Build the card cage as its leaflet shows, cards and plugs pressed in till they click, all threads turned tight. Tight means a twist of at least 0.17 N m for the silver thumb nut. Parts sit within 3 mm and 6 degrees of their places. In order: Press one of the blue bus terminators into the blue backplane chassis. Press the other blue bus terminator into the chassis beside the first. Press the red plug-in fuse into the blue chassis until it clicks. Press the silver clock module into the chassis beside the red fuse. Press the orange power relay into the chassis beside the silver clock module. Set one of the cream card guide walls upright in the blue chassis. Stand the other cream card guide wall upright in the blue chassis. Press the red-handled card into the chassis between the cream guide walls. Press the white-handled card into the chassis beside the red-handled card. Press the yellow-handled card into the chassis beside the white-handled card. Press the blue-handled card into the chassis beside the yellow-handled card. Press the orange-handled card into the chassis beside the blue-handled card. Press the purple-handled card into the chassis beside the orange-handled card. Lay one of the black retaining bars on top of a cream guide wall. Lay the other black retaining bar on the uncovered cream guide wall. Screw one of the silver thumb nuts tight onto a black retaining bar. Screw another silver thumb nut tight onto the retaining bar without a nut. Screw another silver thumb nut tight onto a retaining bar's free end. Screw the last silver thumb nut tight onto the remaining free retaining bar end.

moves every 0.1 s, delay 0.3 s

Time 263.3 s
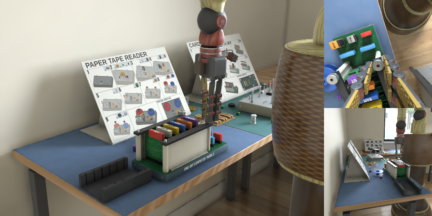C519 R535600530501600501542500409023e546426527

R501499500500552501500
R501499500500541501500
R501499500500533501500
R501499500500529501500
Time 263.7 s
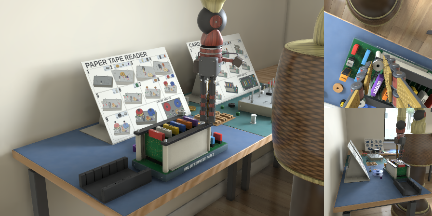C519 R535600530501600500452501412023e548427527

R501499500500535501500
R501499500500546501500
R501499500500554501500
R501499500500557500500
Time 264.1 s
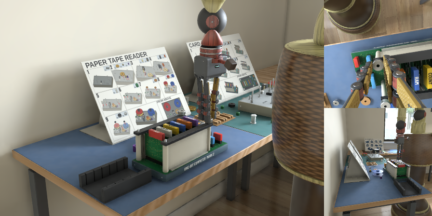C519 R535600530501600500416501445023e549427527

R501499500500557500500
R501499500500557500500
R502499500500557501500
R502499500500558501500
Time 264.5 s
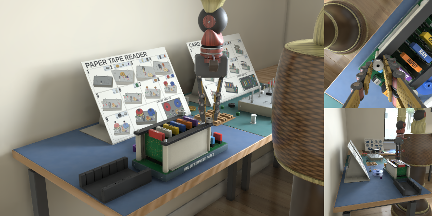C519 R535600530500600500400500510023e547426528

R502499500500558500500
R502499500500557500500
R502499500500544500500
R502499500500523500500
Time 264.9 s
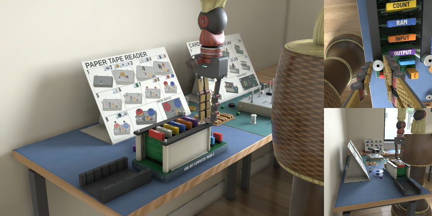C519 R535600530500600500449500586023e546426528

hold
hold
hold
hold
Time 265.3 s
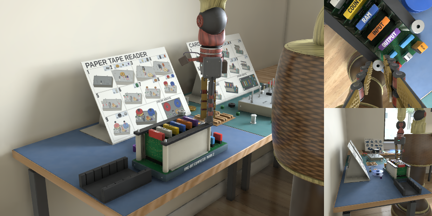C519 R535600530501600500498500600023e546426528

hold
R503500500
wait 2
R503500500500500500510
R503500500500500500507
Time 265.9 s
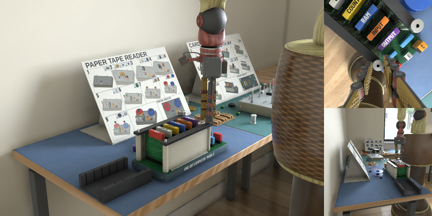C519 R535600530501600500498500600023e546426528

hold
hold
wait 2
R502499500500496501500
R502499500500479501500
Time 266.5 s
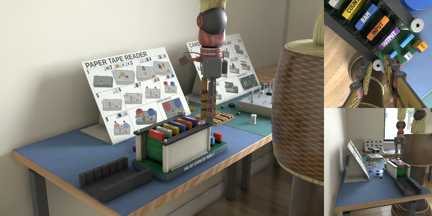C519 R535600530501600500498500600030e546427528

R502499500500459500500
R501499500501449500500
R501500500500447500500
R502499500500447500500
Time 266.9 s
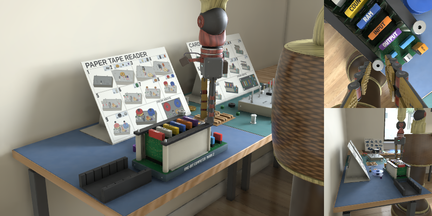C519 R535600530500600500478500598030e547427528

R502499500500447500500
R502499500500447500500
R502499500500449500500
R502499501500459500500
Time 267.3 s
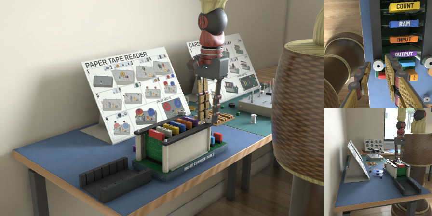C519 R535600530500600500422500563030e547427528

R502499500500470500500
R502499500500475500500
R501499500500475500500
R501499500500468500500
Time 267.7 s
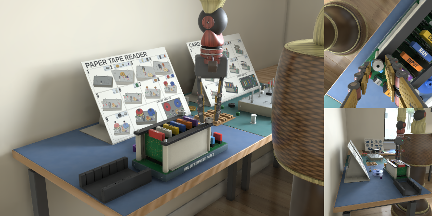C519 R535600530500600500400500492030e546427528

R501499500500457500500
R501499500500450500500
R501499500500448500500
R501498500501463500500
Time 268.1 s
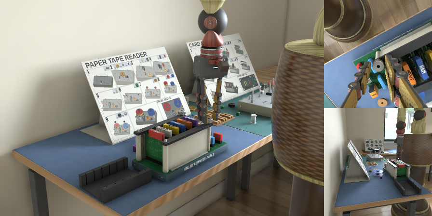C519 R535600530500600500413500450030e545427528

R501498500501483500500
hold
R502499500500500500470
hold
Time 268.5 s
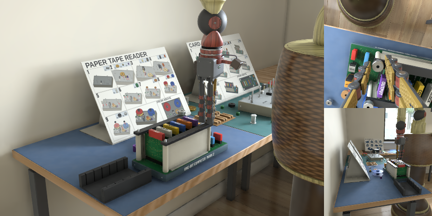C519 R535600530500600500457501410030e548427527

hold
hold
hold
hold
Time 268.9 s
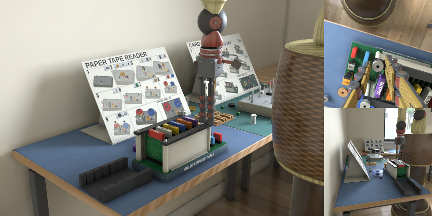C519 R535600530501600501459501409030e548427527

hold
hold
hold
hold
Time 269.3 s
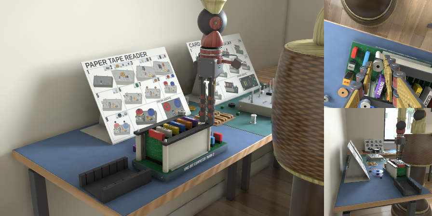C519 R535600530501600501458501409023e548427527

R501498500500501501500
R502498500500517501500
R502498500500538501500
R502498500500551501500
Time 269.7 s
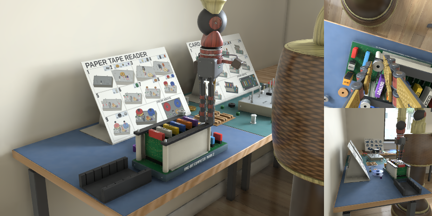C519 R535600530501600501458501409022e548427527

R502498500500552501500
R502498500500546501500
R502498500499537501500
R502498500500531501500
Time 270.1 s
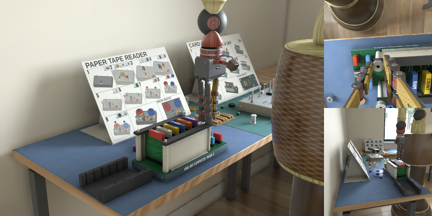C519 R535600530501600500417501444022e551428527

R502498500500529501500
R502499500501534500500
R502498500501545500500
R502498500501553500500
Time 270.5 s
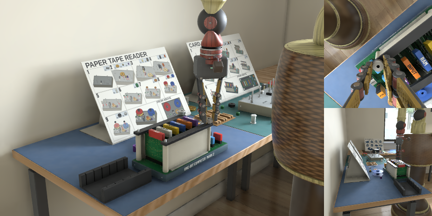C519 R535600530501600500401500488022e551428527

R502498500500556500500
R503498500500555501500
R503498500500554501500
R503499500500554500500
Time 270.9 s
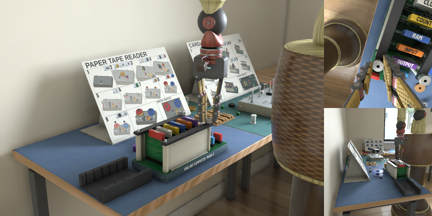C519 R535601530501600500417500556022e546427528

R503499500500556500500
R503499500500557500500
R503499500500557500500
R503499500500557500500
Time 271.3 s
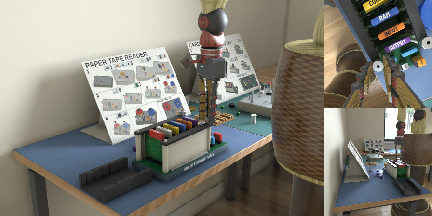C519 R535601530500600500481500598022e547427528

R504499499500558500500
R502499499500547500500
R504499499500526500500
R503499499
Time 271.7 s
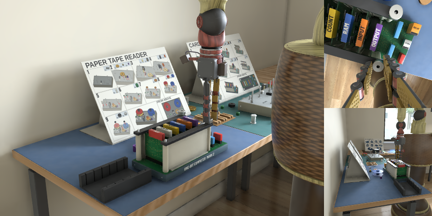C519 R535601530500600500550500587023e547427528

hold
hold
R503499500500500500510
R503499500500500500508
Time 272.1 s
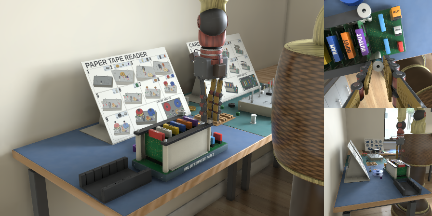C519 R535600530500600501581500558022e547427527

hold
hold
R501499500
hold
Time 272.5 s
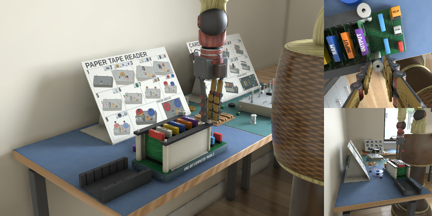C519 R535600530500600501582500558029e547427527

R502498500500492500500
R502496500499477500500
R502494500499464500500
R501492500499459500500
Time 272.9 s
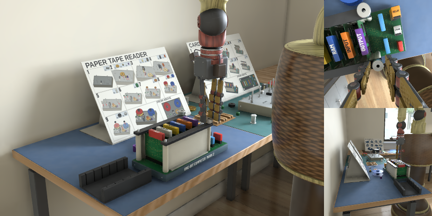C519 R535600530500600501579499561030e547427527

R502490500499459501500
R502488500499459501500
R503487500500459501500
R502486500500459501500
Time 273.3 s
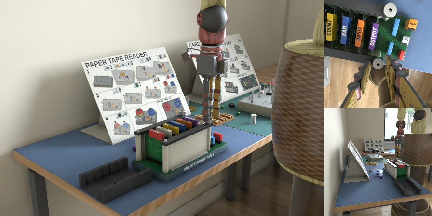C519 R535598530500600499536501593030e547424528

R501486504499462501503
R503488514499470500500
R503493524500473500500
R503501531500469501500
